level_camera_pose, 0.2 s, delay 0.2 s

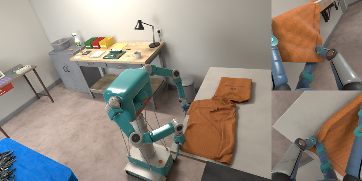R 54 1179 969, 0 100 0, 91 0 -42, 0, tips 0 -6 125, 88 0 115, 0 5 127, -88 0 115. L 195 1277 1408, 0 -4 -100, -97 -26 1, 0, tips 0 5 125, 92 0 112, 0 -6 128, -93 0 111. Base. Camera 2000, -13 54 83, 97 23 0
R514795492500600500591500458000t500500500i500500500m500500500r500500500 L549819602500496400403474501000t500500500i500500500m500500500r500500500 B500500500

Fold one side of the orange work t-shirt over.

Rt500533472i494500504m500452452r503500502 Lt500467471i494500505m500550451r509500506
